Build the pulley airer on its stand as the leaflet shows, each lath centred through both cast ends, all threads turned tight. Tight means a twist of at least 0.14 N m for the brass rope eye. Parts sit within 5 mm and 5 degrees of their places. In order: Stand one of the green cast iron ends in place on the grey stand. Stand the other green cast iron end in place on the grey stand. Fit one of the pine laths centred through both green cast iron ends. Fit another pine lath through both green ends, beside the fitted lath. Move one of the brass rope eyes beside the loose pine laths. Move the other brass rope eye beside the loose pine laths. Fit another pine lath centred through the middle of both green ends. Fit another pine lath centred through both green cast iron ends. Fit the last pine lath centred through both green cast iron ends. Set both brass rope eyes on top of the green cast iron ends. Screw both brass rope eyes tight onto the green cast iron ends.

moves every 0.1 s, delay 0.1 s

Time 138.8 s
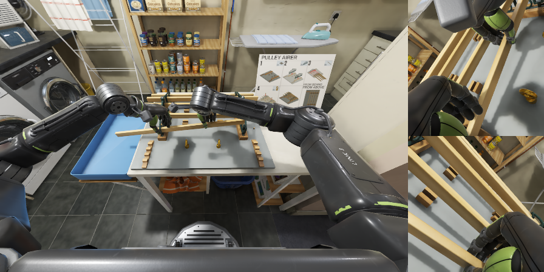C550 R497612363512599498498502600009t515534625i521558626m504558626r487557622l473554609e566568314 L454606350501600500434500425032t514476625i521430626m504429626r487429621l472427610e382571283 E500550

R503514500500500509500 L492502494501529501500
R506512499500500508500 L494501495500529501500
R507508499501500505500 L493501495500529500500
R505504499500500503500 L493502495500529500500
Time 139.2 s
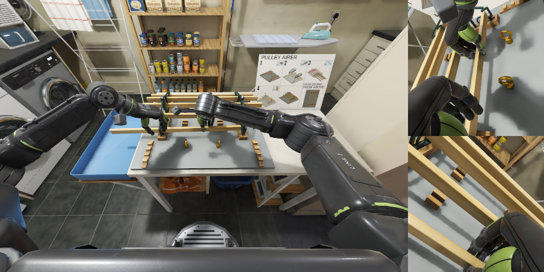C550 R498618363501600498498502600009t515534625i521558626m504558626r487557622l473554609e570573312 L449607348500600500409500459032t514476625i521430626m504429626r487429621l472427610e381571282 E500550

R503501499 L493502495500527500500
L494501496500525500500
Rt501515495r500497499l499500500 L496500497500519501500
L498499498501512501500
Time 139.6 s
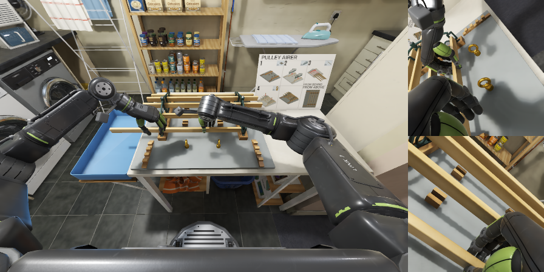C550 R498619363500600497498503600009t515534625i521558626m504558626r487557622l473554609e572574312 L447608346501600499400501493032t514476625i521430626m504429626r487429621l472427610e384573286 E500550

L500499498500506500500
L501499498500502500500
hold
hold
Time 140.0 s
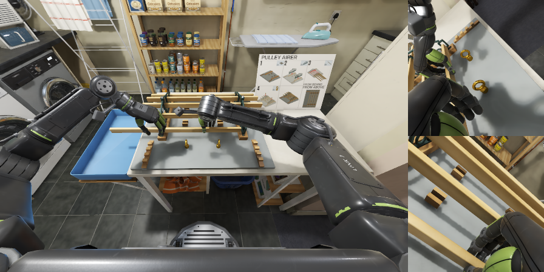C550 R498618363500600497498503600009t515534625i521558626m504558626r487557622l473554609e572574312 L447608346500600500400500498032t514476625i521430626m504429626r487429621l472427610e385573286 E500550

Rl501500500
hold
R502499499
hold
R502499499
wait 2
R504498500e503496500
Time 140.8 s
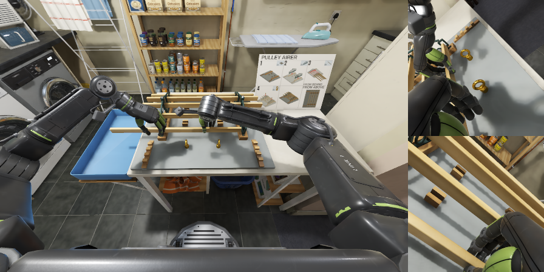C550 R499619363500600497498503600009t515534625i521558626m504558626r487557622l473554609e572574312 L446608346500600500400500498032t514476625i521430626m504429626r487429621l472427610e385573286 E500550

R507498500
R507498500
R506499499
R505499499
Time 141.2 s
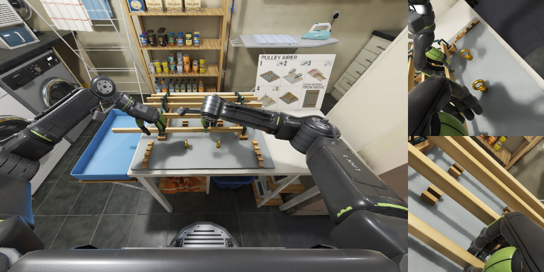C550 R501619363500600497498503600009t515534625i521558626m504558626r487557622l473554609e574573311 L446608346500600500400500498032t514476625i521430626m504429626r487429621l472427610e385573286 E500550

R506499499
R507498499
R507498499
R508499499
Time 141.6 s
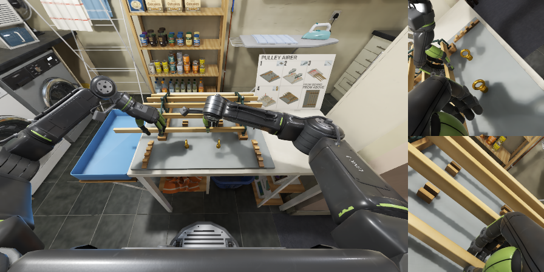C550 R503618363500600498498502600009t515534625i521558626m504558626r487557622l473554609e576573311 L446608346500600500400500498032t514476625i521430626m504429626r487429621l472427610e385573286 E500550

R508499499
hold
hold
R501499499 L501499499
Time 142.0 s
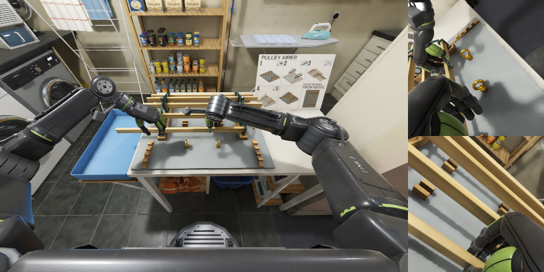C550 R505619363500600498498503600009t515534625i521558626m504558626r487557622l473554609e578573310 L446608346500600500400500498032t514476625i521430626m504429626r487429621l472427610e385573286 E500550

hold
R503499499
R512499499
R523499500
R537499500
R545499499e536495485
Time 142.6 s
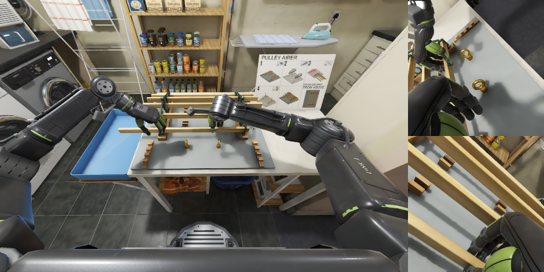C550 R510619363500600498498502600009t515534625i521558626m504558626r487557622l473554609e582573309 L447608346500600500400500498032t514476625i521430626m504429626r487429621l472427610e385573286 E500550

R544499499
R536498499
R524499499500500500500
R513499500t501512496i499495498m500498499r501497499l499500500
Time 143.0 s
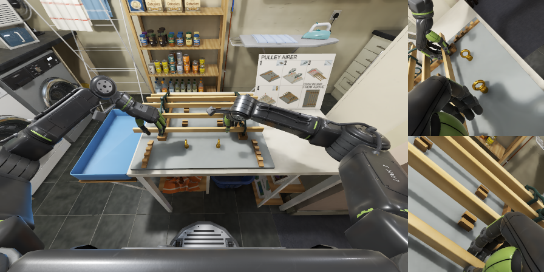C550 R527618363500600498498502600009t515534625i521558626m504558626r487557622l473554609e595571302 L446608346500600500400500498032t514476625i521430626m504429626r487429621l472427610e384573286 E500550

Rt500504499i500498500m500499500r500499500l499500500
R501499499500500500500t500499500i500501500m500501500r500501500l500501500
R500499499t500497500i500503500m500503500r500503500l501504500
Rt500495500i500505500m500505500r500504500l500506500
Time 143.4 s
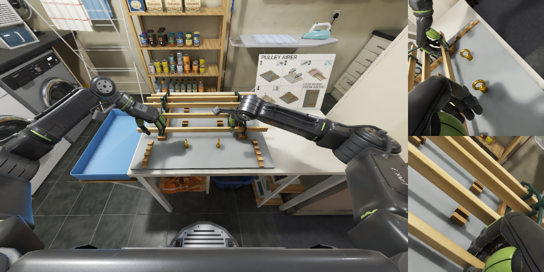C550 R530618364500600498497502600011t515533625i521559626m504559626r487558622l473554609e598571300 L446608346500600500400500498032t514476625i521430626m504429626r487429621l472427610e384573286 E500550

Rt500494499i500507499m500506499r500507500l500508500
Rt500497499i500505499l500508500
Ri500502500l500507500
hold
